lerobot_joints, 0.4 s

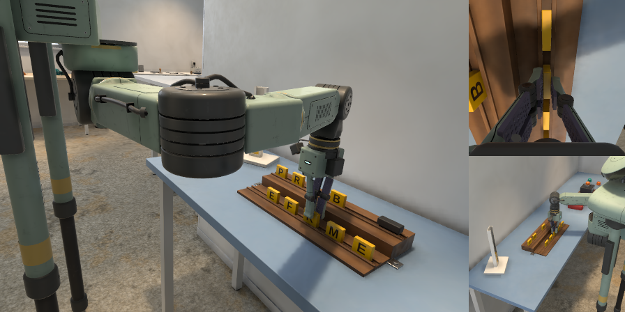R joints 78 92 -89 113 -88 91 -69, 651 -167 808, 0 0 -100, -97 -24 0, 9. Torso joints 618. Base. Camera 248 -659 1127, 36 88 -32, 93 -36 6
{"j1.pos": 77.9, "j2.pos": 91.9, "j3.pos": -88.6, "j4.pos": 112.8, "j5.pos": -87.6, "j6.pos": 90.6, "j7.pos": -68.9, "grip.pos": 8, "t1.pos": 618.4, "forward.pos": 0.0, "left.pos": 0.0, "turn_left.pos": 0.0}

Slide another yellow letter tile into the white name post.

{"j1.pos": 74.9, "j2.pos": 95.0, "j3.pos": -82.6, "j4.pos": 112.7, "j5.pos": -82.4, "j6.pos": 94.9, "j7.pos": -67.0, "grip.pos": 0, "t1.pos": 620.7, "forward.pos": 0.0, "left.pos": -0.1, "turn_left.pos": 0.0}
